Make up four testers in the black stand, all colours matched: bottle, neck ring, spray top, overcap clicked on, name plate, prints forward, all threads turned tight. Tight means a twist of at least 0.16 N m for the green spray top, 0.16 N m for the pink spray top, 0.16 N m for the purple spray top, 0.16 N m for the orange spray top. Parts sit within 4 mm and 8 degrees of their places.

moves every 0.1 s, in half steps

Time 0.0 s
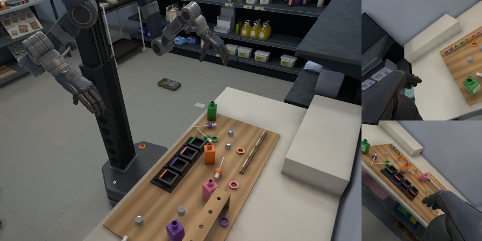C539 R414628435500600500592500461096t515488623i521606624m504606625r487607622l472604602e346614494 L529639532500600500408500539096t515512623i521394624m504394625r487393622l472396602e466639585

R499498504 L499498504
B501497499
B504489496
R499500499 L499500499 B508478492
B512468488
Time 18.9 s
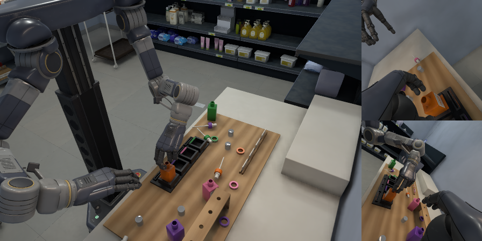C539 R451643354527594521574465557096t515488623i521606624m504606625r487607622l472604602e363619373 L481668410500600498551502586049t515486624i524421626m506421625r490460565l478460559e470649496

L542468579500492500500
L549480592501490501500i500498500
L554488604501490501500
L560494612503490500500
L564502622503490500500
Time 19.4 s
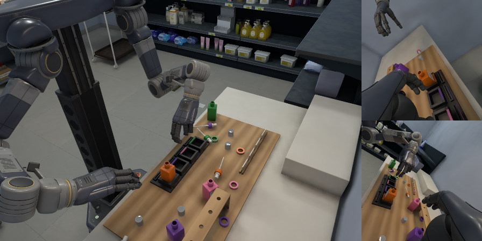C539 R451643354527594521574465557096t515488623i521606624m504606625r487607622l472604602e363619373 L495662436500600498543502590053t515487624i524419626m506419625r490460566l478461560e468654508

L564506622503490500500
L561506616503490500500
L559506611503490500500
L559506611501490499500
L557506606501490499500e513498530
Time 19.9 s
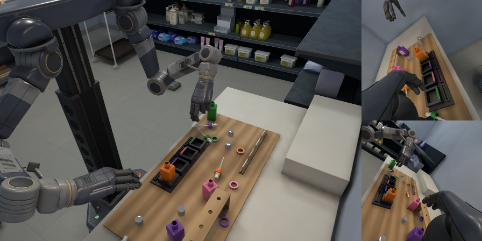C539 R451643354527594521574466557096t515488623i521606624m504606625r487607622l472604602e363619373 L509664465500600499535501594053t515487624i524419626m506419625r490460566l478461560e466656517

L553506599501490501500e522494548
L550506597501490501500e528492562
L553506599503490500500e529488567
L550508597503492500500e525486560
L535516570500494500500e511492537
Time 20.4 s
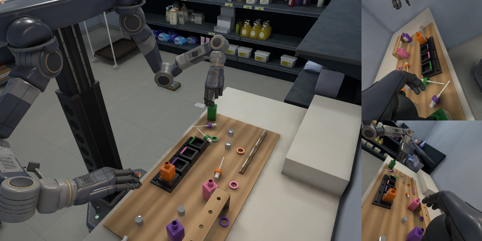C539 R452642354527594521574466557096t515488623i521606624m504606625r487607622l472604602e363619373 L525666495500600500525500597053t515487624i524419626m506419625r490460566l478461560e472653532

L518520535500496500500
L506512511
L500504503
hold
hold
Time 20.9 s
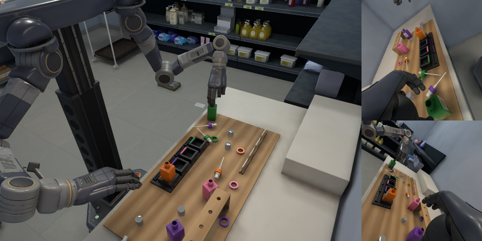C539 R452643354527594521574466557096t515488623i521606624m504606625r487607622l472604602e363619373 L527669499500600500523500597053t515487624i524419626m506419625r490460566l478461560e472653534

L497524503501502499500
L496550501
L496556501
L497548503t500495500i500504500m500504500
L499528501i500505500m500505500
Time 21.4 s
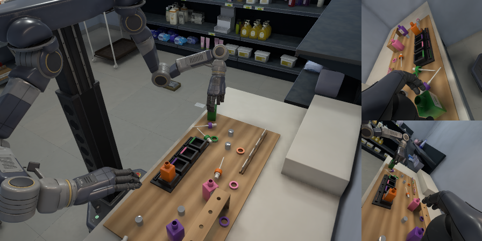C539 R452642354527594521574466557096t515488623i521606624m504606625r487607622l472604602e363619373 L527680500500600501524499597052t515487624i524420626m506420625r490460566l478461560e467655533

Lt500495500i500505500m500505500
Lt500496500i500505500m500505500
Lt500496500i500505500m500505500
Lt500496500i500505500m501505500
Lt500496500i500506500m501505500
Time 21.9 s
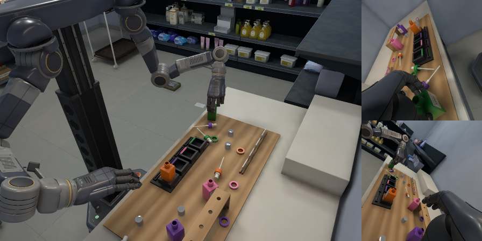C539 R452642354527594521574466557096t515488623i521606624m504606625r487607622l472604602e363619373 L527681499500600501524499597038t515481625i524427626m506427625r490460566l478461560e467655533

Lt500497499i500502499m500501499
Lt501490498i499504499m499503498r500500498l501500498
Lt502483496i499506498m499506497r500500497
L499496501t502482496i499508498m500508498l501500497
L499474501i499509498m500508498r500500497
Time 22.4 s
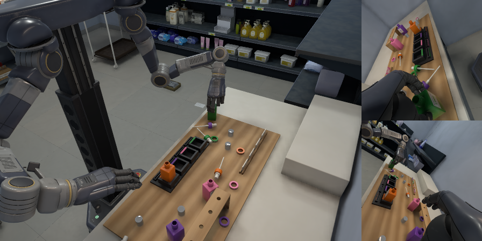C539 R452642354527594521574466557096t515488623i521606624m504606625r487607622l472604602e363619373 L527681499500600501524499597035t515479624i524428625m506429625r490460564l479461558e467655533

L499448501r500500497l501500497
L494434491499504499500r500500497
L487436476500506500500t501483497r500500497l500500498e530488510
L479448453500510500500r500499497l500500498e530486519
L471466430499514501500e528484520
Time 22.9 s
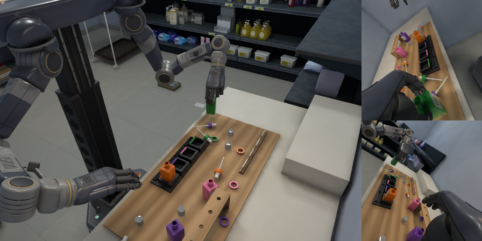C539 R452643354527594521574466557096t515488623i521606624m504606625r487607622l472604602e363619373 L525667495501600501527499596035t515479624i523429625m506429625r490460560l479461554e473653535

L461488409499518501500r500499498l500499498e523488506
L455504398500520500500e518494485
L454512396500520500500
L457514399497520500500r499499499l500499499
L460514405497518500500
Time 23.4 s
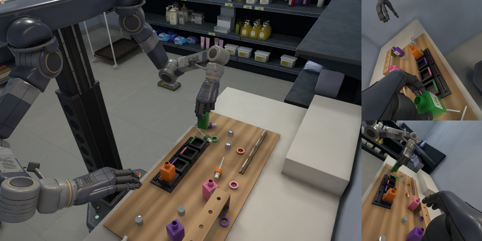C539 R452643354527594521574466557096t515488623i521606624m504606625r487607622l472604602e363619373 L515665468500600501544499590035t515479624i523429625m506429625r490459557l479460552e479650531

L462516416497516500500
L474518442499510499500r500498499l500499499
L485520467499506499500
L494512486
hold
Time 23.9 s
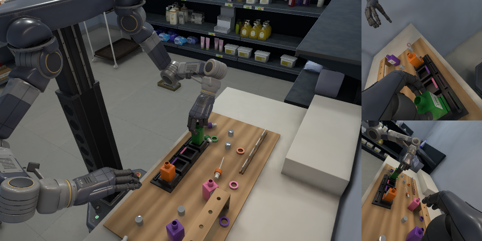C539 R451643354527594521574466557096t515488623i521606624m504606625r487607622l472604602e363619373 L508670451501600500554499584035t515479624i523429625m506429625r490457556l478458551e482649526

hold
hold
L499510501499500501500
L499520499496500501500
L499524499
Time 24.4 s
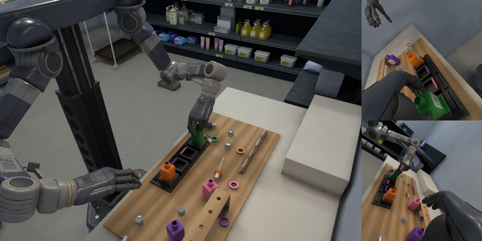C539 R451643354527594521574466557096t515488623i521606624m504606625r487607622l472604602e363619373 L508673450500600499554501584035t515479624i523429625m506429625r490457556l478458551e480650526

L499524501
L499524504
L499522504
L500512503
L500508503t500483496i500508499
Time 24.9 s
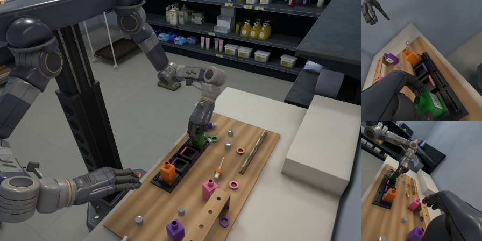C539 R451642354527594521574466557096t515488623i521606624m504606625r487607622l472604602e363619373 L508677450500600498554502584035t515479624i523429625m506429625r490457556l478458551e478651526

hold
hold
L500492503
L500478503
L499470501
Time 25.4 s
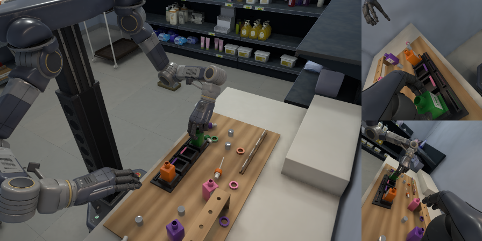C539 R452643354527594521574466557096t515488623i521606624m504606625r487607622l472604602e363619373 L508676450500600498554501584035t515479624i524429625m506428625r490457556l478458551e479651526

L499470501
L500480503
L499492504
hold
hold
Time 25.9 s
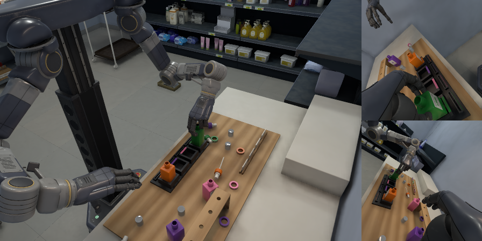C539 R451642354527594521574466557096t515488623i521606624m504606625r487607622l472604602e363619373 L508672450500600498554501584035t514479624i524429626m506428625r490457556l478458551e480650525

L500510503500498503500
L499520504500496503500
L499526504
L499528501
L499518501
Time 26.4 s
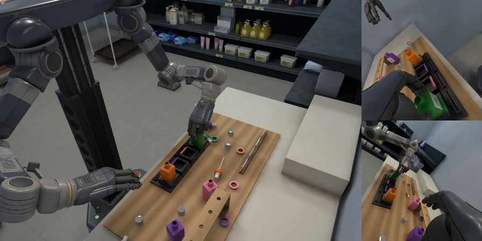C539 R451642354527594521574466557096t515488623i521606624m504606625r487607622l472604602e363619373 L508677450499600498552502585035t514479624i524429626m506428625r490457556l478458551e478651526

hold
Lt502483496
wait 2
Rr500499500
Ri501500500m501500500r500480501l501492504
Ri502500500m502500500r501448487l503463506
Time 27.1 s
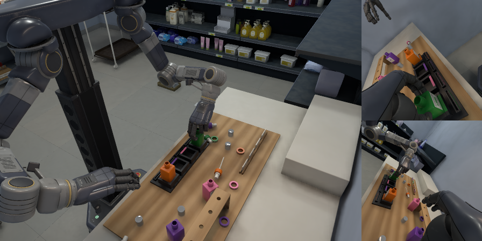C539 R451643354527594521574466557096t515488623i521606624m504606625r487601622l472603603e363619373 L508677450499600498552502585035t515479624i524429625m506429625r490457556l478458551e478651526

Ri502500500r502438457l507439486
Rr502459447l506447460
Rr502486461l505474456
Rr501498488l501496474
Rr500500498l500500492
